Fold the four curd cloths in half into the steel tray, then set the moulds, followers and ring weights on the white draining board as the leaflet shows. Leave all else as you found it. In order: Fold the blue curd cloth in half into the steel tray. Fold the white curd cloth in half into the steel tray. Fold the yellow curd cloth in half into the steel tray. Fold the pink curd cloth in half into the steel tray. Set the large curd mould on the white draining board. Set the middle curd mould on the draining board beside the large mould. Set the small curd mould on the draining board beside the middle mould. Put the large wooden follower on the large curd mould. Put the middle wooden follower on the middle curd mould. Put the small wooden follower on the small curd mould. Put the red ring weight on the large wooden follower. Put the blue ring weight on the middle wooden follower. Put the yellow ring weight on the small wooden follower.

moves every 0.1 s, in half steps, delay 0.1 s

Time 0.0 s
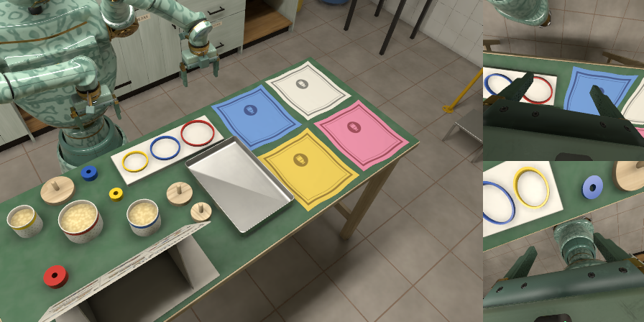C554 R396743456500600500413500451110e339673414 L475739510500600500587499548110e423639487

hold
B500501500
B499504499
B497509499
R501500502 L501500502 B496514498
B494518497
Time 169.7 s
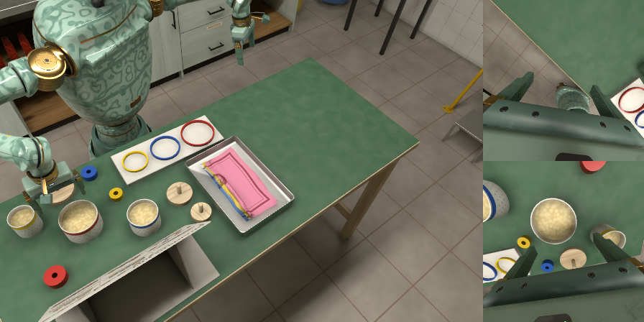C554 R387744381500600500418500442110e319689403 L515736545516598495466500406110e489705614

hold
hold
hold
hold
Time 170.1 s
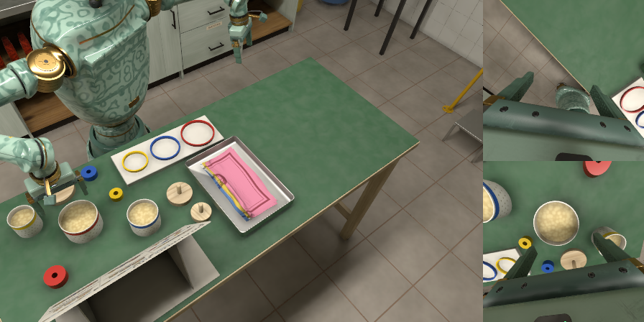C554 R388743381500600500419500442110e319689402 L515736546516599495467500406110e488705614

hold
hold
R504500499500504500491
R507502496500508500481
R511504495500512500500
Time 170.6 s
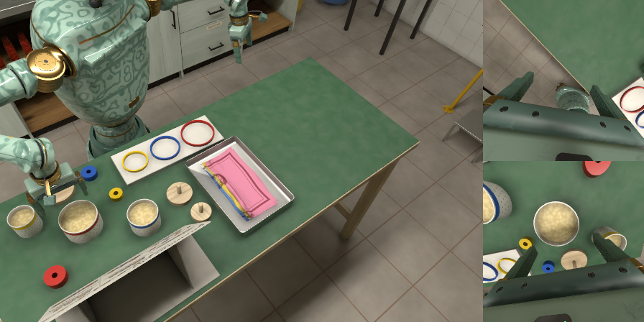C554 R389744380500600500417500444091e319689402 L515736546516599495467500406110e488705614

R515506494500516500491
R515512494500520500500
R515516494500520500490
R511522495500520500500
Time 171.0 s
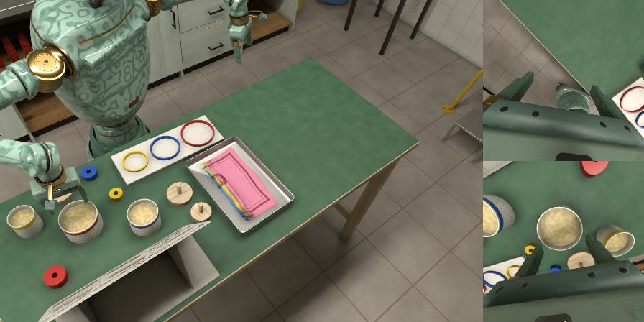C554 R391746379500600500411500454072e322691400 L515736546516599495467500406110e488705614

R509526495500522500500
R507530496500518500500
R506532498498516501500
R504532499498512501500
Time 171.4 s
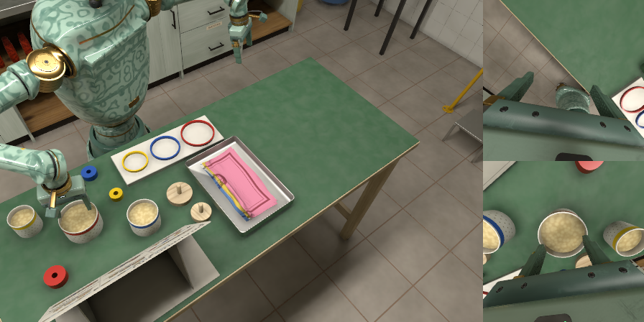C554 R393751378500600500406500467072e324693398 L515736546516599495467500406110e488705614

R502528499500508500500
R500518500
hold
hold
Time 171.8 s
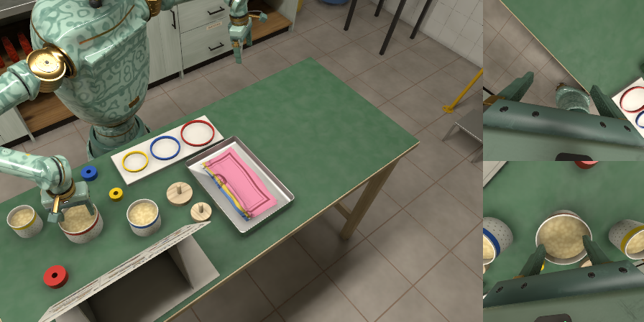C554 R394757378499600500404500471072e325694398 L515736546516599495467500406110e488705614

hold
R500500500
R500506500
R498510501499500498500
R498510501
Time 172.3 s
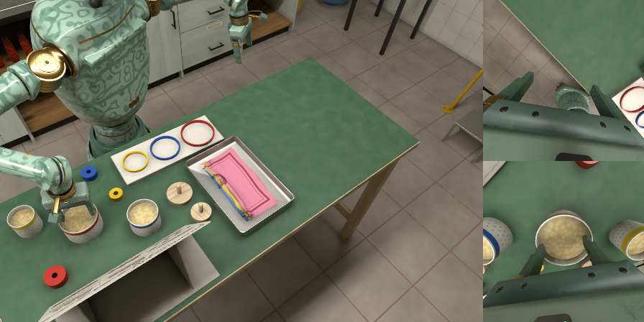C554 R394758378500600500404500471072e325694398 L515736546516599495467500406110e488705614

R500510500
R500512500
R500512500
R498510501
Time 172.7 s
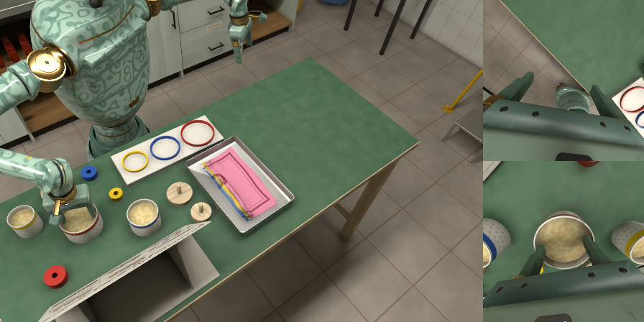C554 R394760378500600500404500471072e325694398 L515736546516599495467500406110e488705614

R498510501
R498510501
R500508500
hold
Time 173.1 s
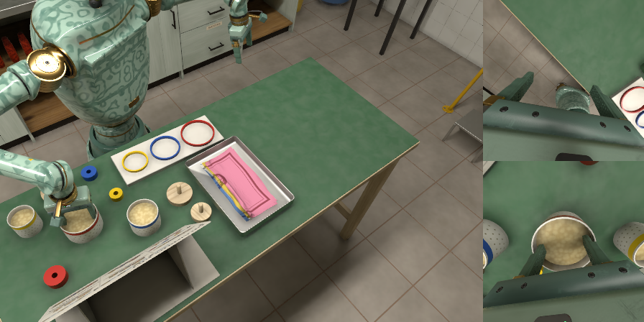C554 R394762378500600500404500471072e325694398 L515736546516599495467500406110e488705614

R500500500
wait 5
R500498500498500501507
R500496500498500501514
hold
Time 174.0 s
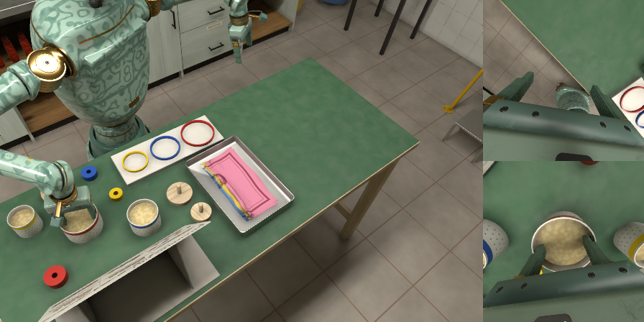C554 R394762378500600500404500471075e325694398 L515736546516599495467500406110e488705614

R500498500500500500513
hold
hold
hold
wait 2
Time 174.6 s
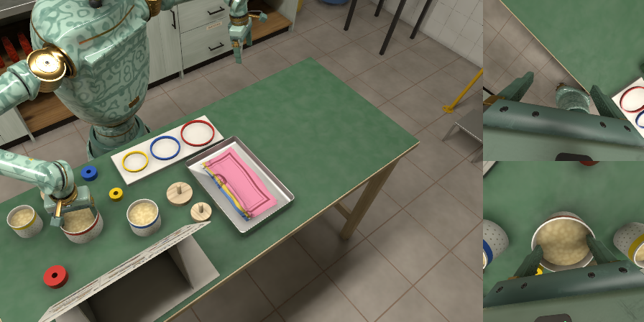C554 R394762378500600500404500471085e325694398 L515736546516599495467500406110e488705614

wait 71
R498494501
R498490501
R498486501500502500500
R501484502
R501484502
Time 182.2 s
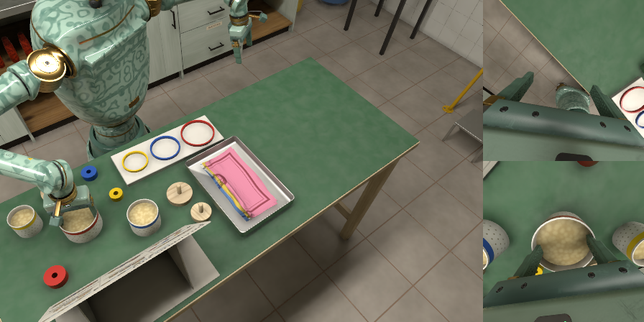C554 R394761377500600500404500472085e325694398 L515736545516599495467500406110e488705614

R501486502
hold
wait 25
R499492502
R502482506
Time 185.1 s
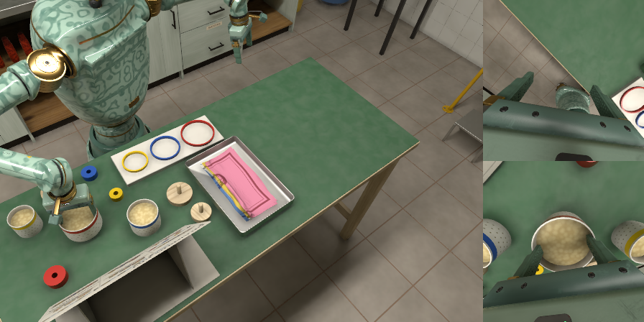C554 R394759378500600500404500472085e325694398 L515736545516599495467500406110e488705614

R505472511
R507468519502498501500
R511468524
R516472529
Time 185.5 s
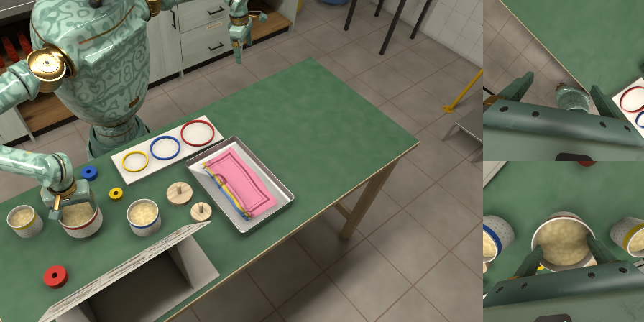C554 R395755380500600500404500472085e325694398 L515736545516599495467500406110e488705614

R520478536
R527484544
R533486553
R541486559
